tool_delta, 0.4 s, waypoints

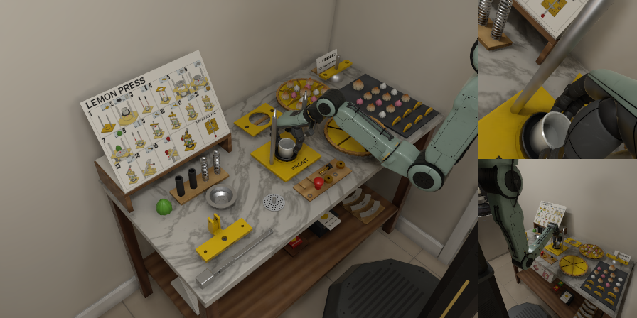R 158 1055 1112, 0 100 0, -81 0 59, 50, tips 19 22 149, 31 91 150, 8 91 150, -13 52 67. Base. Camera 1116, -1 71 70, 100 1 0

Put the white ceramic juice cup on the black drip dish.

R500500500500500500517t500491500i500509500m500509500r500498505 B500500500
